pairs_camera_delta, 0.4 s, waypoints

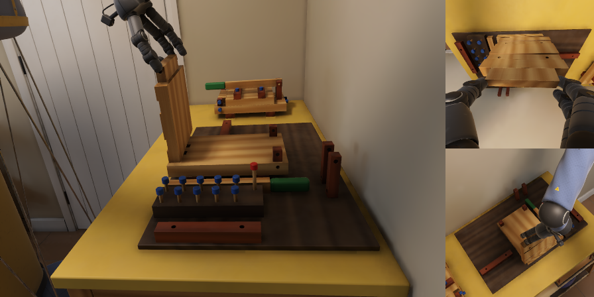R -139 -224 729, 52 80 31, 16 -45 88, 134, tips 0 -76 177, 15 79 177, -15 82 178. Base. Camera 394, -8 -91 -40

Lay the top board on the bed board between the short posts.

position x=+38 y=+7 z=-1 rotation rx=+0.9 ry=+0.4 rz=+0.9 grip=-15 thumb thumb_x=+0 thumb_y=+14 thumb_z=+2 index index_x=+0 index_y=-21 index_z=+3 middle middle_x=+0 middle_y=+0 middle_z=+0 | base forward=+0 left=+0 turn_left=+0.0
